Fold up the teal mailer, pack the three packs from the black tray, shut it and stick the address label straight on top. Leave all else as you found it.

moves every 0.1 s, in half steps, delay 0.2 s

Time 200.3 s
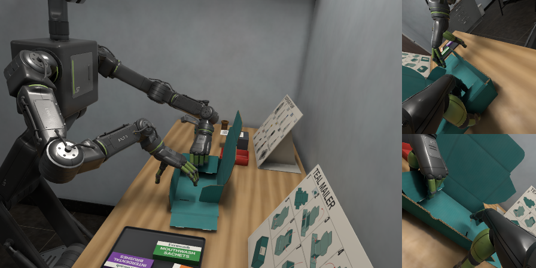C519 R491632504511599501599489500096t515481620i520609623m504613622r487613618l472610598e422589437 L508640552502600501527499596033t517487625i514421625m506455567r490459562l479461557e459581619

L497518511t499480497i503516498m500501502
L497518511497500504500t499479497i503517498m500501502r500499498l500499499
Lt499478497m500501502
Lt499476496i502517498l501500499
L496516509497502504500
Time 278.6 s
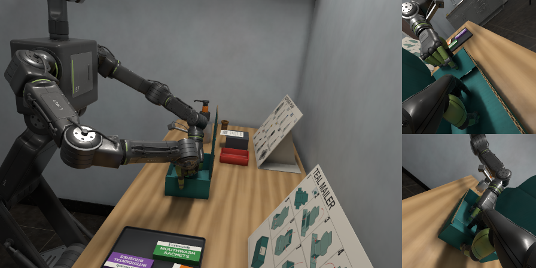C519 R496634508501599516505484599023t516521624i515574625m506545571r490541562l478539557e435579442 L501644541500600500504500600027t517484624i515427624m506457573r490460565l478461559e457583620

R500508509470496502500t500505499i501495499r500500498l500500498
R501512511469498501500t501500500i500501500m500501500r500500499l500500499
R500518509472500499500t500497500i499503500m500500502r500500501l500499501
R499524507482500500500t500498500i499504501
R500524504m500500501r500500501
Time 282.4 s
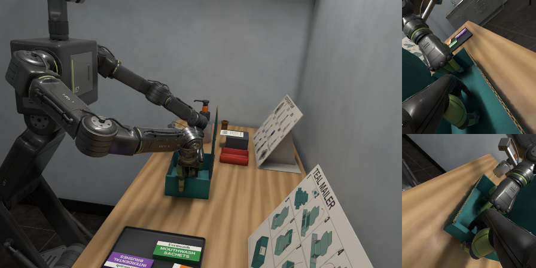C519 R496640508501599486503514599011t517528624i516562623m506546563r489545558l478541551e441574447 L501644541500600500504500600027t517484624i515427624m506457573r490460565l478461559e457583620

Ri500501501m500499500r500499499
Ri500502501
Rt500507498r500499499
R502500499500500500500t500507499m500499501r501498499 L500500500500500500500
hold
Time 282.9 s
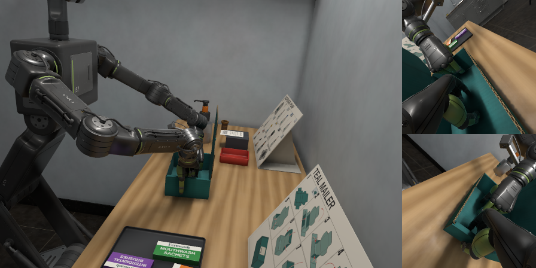C519 R497641508500599486503514599013t516526624i516563624m506546562r489545557l478541551e441575448 L501644541500600500504500600027t517484624i515427624m506457573r490460565l478461559e457583620

R500500500r500499499l500500501 L502502499
Rt499509498i500497499
hold
hold
Ri499500500l501500500
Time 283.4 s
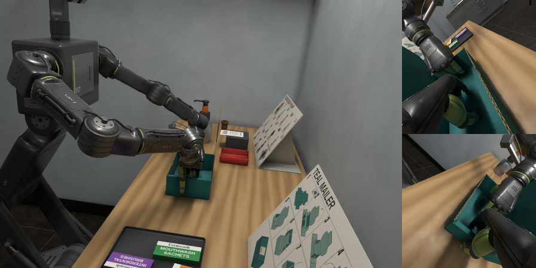C519 R497641508500599485503515599011t516527624i516562624m506545563r490543557l478541551e442575448 L502644541500600500504500600028t516483624i515424625m506457573r490460565l478461559e457583620

Rr500499500
Rm500500501
hold
R496502500 L495506503
R492508502500500500500t500508498l500500501 L492518506
R489512501 L491528509
R492512502501502502500
hold
L492528506i501501501
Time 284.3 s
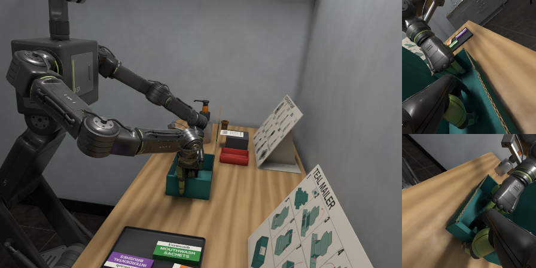C519 R496642508500599484502516599011t514527624i516561624m506545564r489543557l478541552e441575448 L501644541501600500503500600028t515483624i514423625m506457573r490460565l478461559e457583621

Lm500500499
Lr500500499l500500499
Li501500500
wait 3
R497502499t502512497i501497499m500499501r500499501
Rt503523493i502487495m500499502r500499502l501499501 Lt500499500i500501500
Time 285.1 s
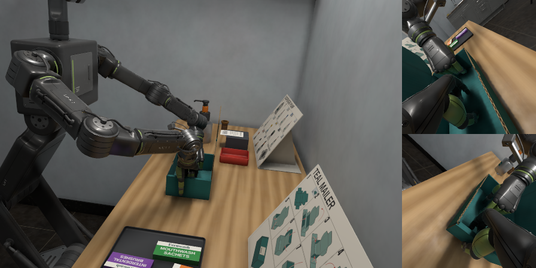C519 R496643509500599484503516599011t514526624i516561624m506545564r489543556l478542552e441575448 L501644541501600500503500600028t515483624i515424625m506457573r490460564l478461558e457583620

Rt504534487i504476489m500500501r500499501
Rt505535486i504478490m500500499l501500500 Lt500498500i500502500m500500499
R497500499503500501500t505536485r500500499l500501499 Lt500497501m500500498r500500499l501500499
R497498499505500502500 Lt500496501i501503500r500500498
R499496503i502488494m500500499 Lm500500498l500499498
R498496501506502499500l500500499
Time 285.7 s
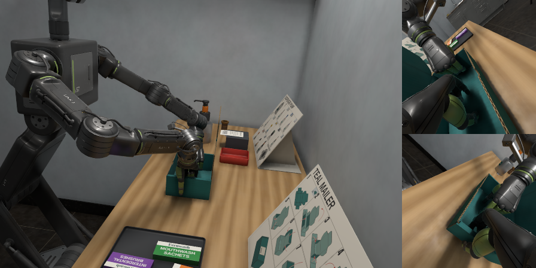C519 R496643508500599484502516599001t514530624i518548619m506545564r489544557l478541552e441575448 L501644541501600500503500600028t515483623i514424625m506457571r490460564l479461558e457583620

R498494501506502499500 Lt500498500i501502500
R498492501507500501500
Ri503487493 Lt500499500i500501500m500500501l501501501
R500494500506502499500 Lr499500501
Lt500497500i500503500
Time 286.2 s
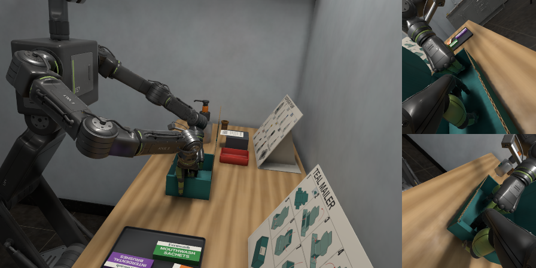C519 R496642508499599486501514599002t514530624i518548620m506545564r489545558l478542551e441575448 L501644541501600500503500600028t515483624i515424625m506457570r491460562l478460556e457583620

Rr500499499 Lt500496500m500500499r500499499l500500499
Li501504500l500499499
R498502501504502498500 Lm500500498r500499498
R496510500502500499500 Ll500500499
R494514501502500499500
R494518501500500500500
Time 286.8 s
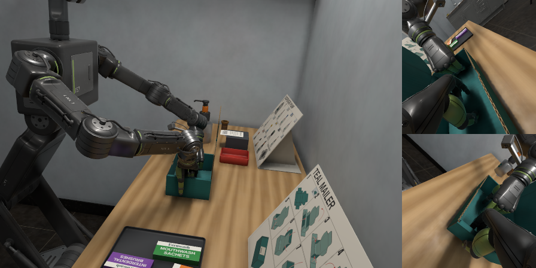C519 R496643508500599485501515599002t514530624i518548620m506545563r489545557l478542551e441576448 L501644541501600500503500600028t515483623i514423625m506457569r490459561l479460556e457583620

R494522501 Li501503500
R493524499r501499499
R493524499
R493524499501500502500
hold
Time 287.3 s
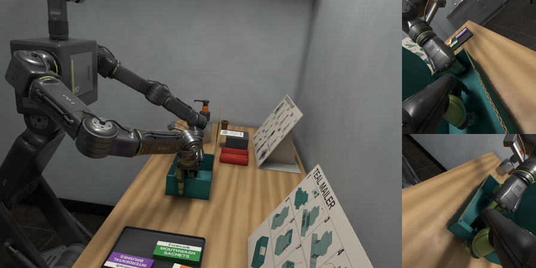C519 R496643508500599484502516599001t514530624i518548620m506545563r490544557l478542551e441576448 L501644541501600500503500600028t515483623i514423625m506457569r490459561l478460555e457583620

hold
R496514500503502501500t503525491i502491495
R498508501505504502500t501509498i501497499
R501502502t500499500i500501500r500500501
R503494501504504500500t500498500i499503501r499500500
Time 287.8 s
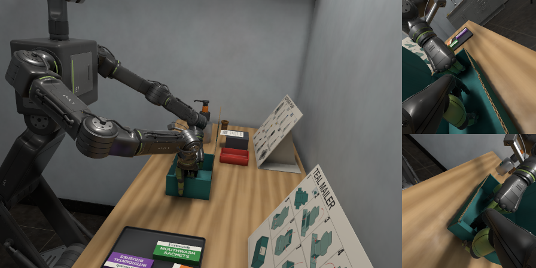C519 R496643508500599484503516599002t514529624i519548619m506545563r490544556l478542551e441576448 L501644541501600500503500600028t515483623i515423625m506457569r490459561l478460555e457583620

R502480499506504499500t500497500i499505501r499500500
R502466499506504499500t500498499r500500499
R501460497504506500500i499501500
R501462497504506500500 Li501504500
R501478497t500499500i499502501m500500502r500499501l500499501
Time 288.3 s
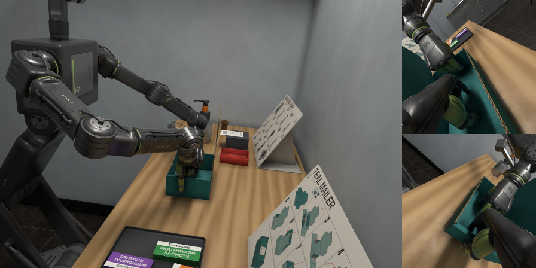C519 R496637508499599488507512599009t514525624i518552620m506545563r490544556l478542551e440574446 L501644541501600500503500600028t515483623i515423625m506457569r490459561l478460555e457583620

Rt501500501i499508504m500500504r500496504l501499504
Rt500501501i498511504m500499504r500498504l501499503
Rt501502501i499510503m500499507r500498506l501499505
R498500501503500501500t500507500i499501501m500499508r500499506l501499506
R499500498509500500500i500499501
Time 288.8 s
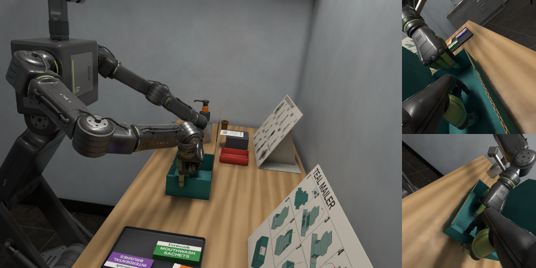C519 R496635508499599490508510599013t515525624i516562624m506544568r490541561l478540555e440573445 L501644541501600500503500600028t515483623i515424625m506457569r490459561l478460555e457583620

R501498493512500498500t500507500
R500498491515500499500t500501500i500496501r500500501
R500500491515500499500i500495500e486506487
R499502494511500499500i500494500
R499504494504500500500i501493500
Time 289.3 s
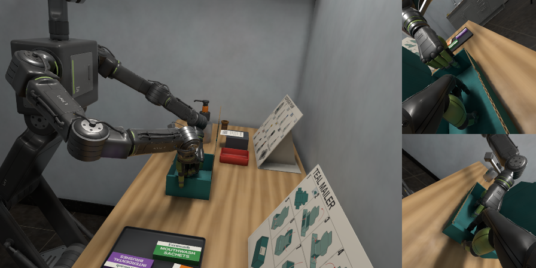C519 R496634507500600501508499600007t515530625i516559626m506544574r490540566l479539560e437575442 L501644541501600500503500600028t515483623i515424625m506457569r490459561l478460555e457583620

R499506494i501494500
R501508493501500502500t501504499i501496498
R500518491t501511498i502491497m500499499r500500499l500500499 Lt500497501
R498526492t501517496i502486494m500500497r500500497l500500497
R498530492t502521493i503484492m500500497 Li501503500
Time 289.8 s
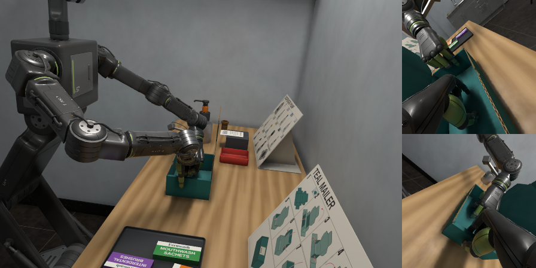C519 R496635507500600504507496600002t515530624i517551625m506544573r490540566l479539559e436576442 L501644541501600499503501600028t515483623i515423625m506457569r490459561l478460555e457583620

R498534492m500500497r500500497l501500497 Lm500500501
R498538492m500500497r500500497l501501498 Lt501500500i500501500r500500501l501500501
R498542492m500500498l501501498 Lm500500502
Rm500500499r500500497l500500498 Lr500501502l501500502
Li501500501m500500502
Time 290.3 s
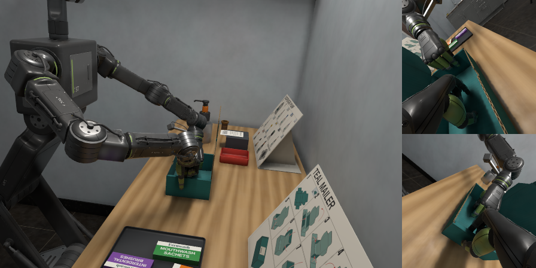C519 R496637508501600504508496600004t515529624i517548624m506548565r490540561l479540555e436577443 L501644541501600500503500600026t514482623i514424625m506457570r490459562l479460556e457583620

Rm500498500r500501497l500500498 Lt502500501r500501502
Ll500500501
R497530490t501517496i502490496m500498500r500500498 Lt501501501m500500501
R497512490t500506499i500497499m500500501r500499501 Li500499500
R497490490t500499500i500501500l500500501 Lm500500501r500500501
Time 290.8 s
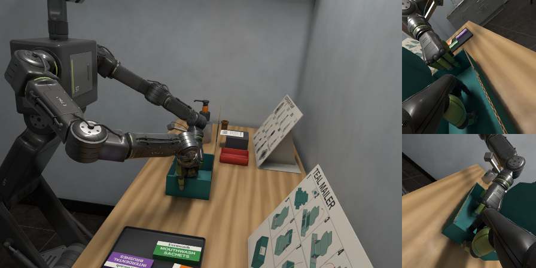C519 R496637508501600503508497600004t515529625i517547624m506549565r490541558l479540553e436577443 L501644541501600499503501600026t514482623i515425625m506457572r490460564l479461558e457583620

R498464492503502501500t500497500i499503500 Ll500500501
R496438493503502496500t501494500i500503499
R490424476497506490500t500485500i498522500m500498503r500500503l500500502e481460456 L493530508500500500500
R485422454493512483500t500498500i499514500m500497505l500500503e465452437 L494522510
R487436432495512482500t500490499i499523499m500498504r500500504l500500503e453460437 L492486520500504500500m500500501
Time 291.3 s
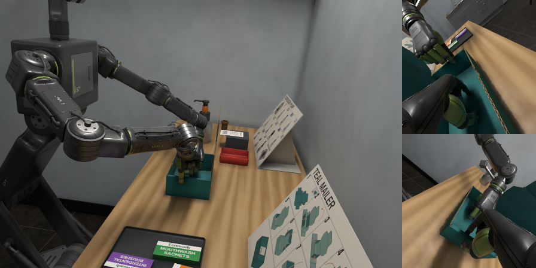C519 R495625505504600502510497599016t515522625i516558625m506548566r490540560l478540554e434572437 L501644541501600500503500600027t515483624i515425625m506457572r490460565l479461559e457583620

R493456418496508484500t500483500i500522500m500497505r500501503l500500503 L492444527500508500500
R498478406497502490500t500485500r500501503 L495402525498506492500i500499500m500500502r500500501l500500501
R500494396499498494500m500498503r500500502 L490394528499504485500
R500502414500498496500r500500502l500500501 L490420528499500485500e495462546
R501502459 L495464516
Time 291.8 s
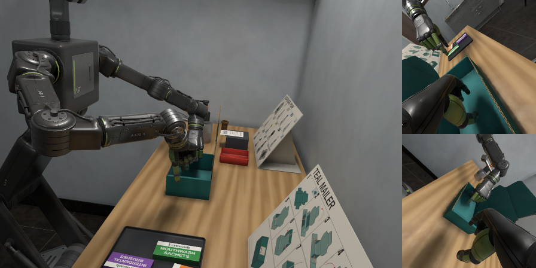C519 R495616484516599498515499599045t515505625i515588625m506544573r490541565l478540558e423565425 L500630546505600500507500600028t514483624i515423625m506457574r490460565l478461559e457579627

R501500493l501499501
Rl501499501
hold
hold
R499498469499500498500 L495472516500500496500
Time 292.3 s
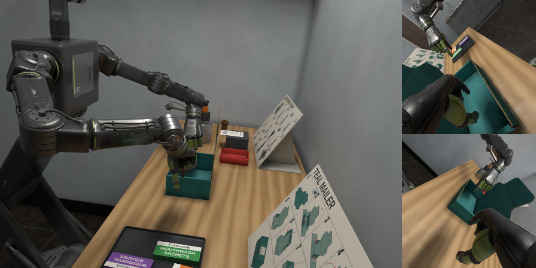C519 R495616476517598498515499599047t515505625i515589625m506544574r490541566l479539559e419565422 L500624548509600499507500600028t515483624i515422625m506457575r490460566l478461560e456574633

R504500435497498495500 L495452534500498491500
R505502411497498495500 L499456562498494492500
R506504400499498494500 L500474586499492498500
R505506393500498496500 L502484589500490500500
R507506393500498496500 L501486579498486501500
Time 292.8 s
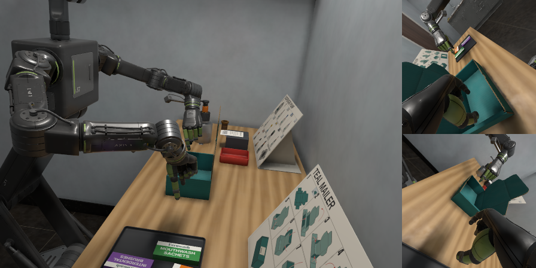C519 R496617457521598497513500599046t515505625i515589625m506544574r490541566l479539560e414564419 L500615561514599499503500600028t515483624i515422625m506457575r490460566l478461560e450569644

R507508393499498494500e502494499 L502484564495476503500t501495500i501505500m500500499r500500499l501500499
R505514398497498495500 L501480554493466504500t500498500i500503500m500499500r500500501l501500500
R502534427498498496500 L499474546491456505500t501496500i501504500m500500499r500500499l500500499
R502552461 L500470538489448506500t500501500i500501500m500500501r500500501l500501500
R501538486 L500472534487446505500e465478532
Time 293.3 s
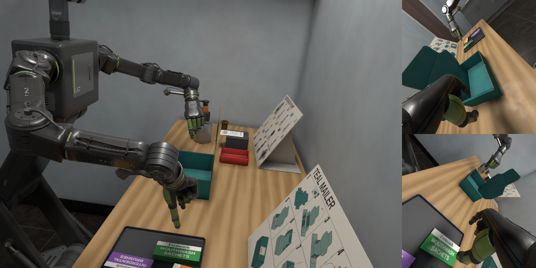C519 R498622430525597498511499599047t515505625i515589625m506544574r490541566l479539560e415565419 L501610578512599498477505597024t515480624i515426625m506456574r490460566l479461559e439565657

R498510496497500499500 L500472530487448505500t500501500i500499500l500500501e468478528
L498472530487448505500e471480522
L499474528487450505500
L498484517491468505500m500500499
hold
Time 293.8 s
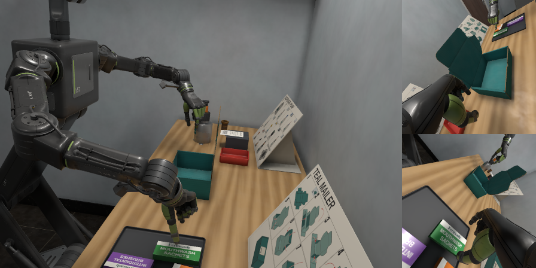C519 R498626428526597497511500599047t515505625i515589625m506544574r490541566l479539560e416567421 L501603586511599491433514573025t515481624i516425625m506457575r490460567l478461560e430560665

R501500502 L500498500500498500500
hold
hold
hold
hold
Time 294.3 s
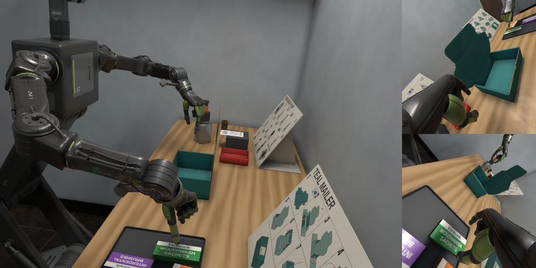C519 R498627428526597497511500599047t515505625i515589625m506544574r490541566l479539560e416567421 L501602586510599490429514569025t515481624i516425625m506457574r490460567l478461560e429560665

R496496500
R496494500
hold
hold
R498498501
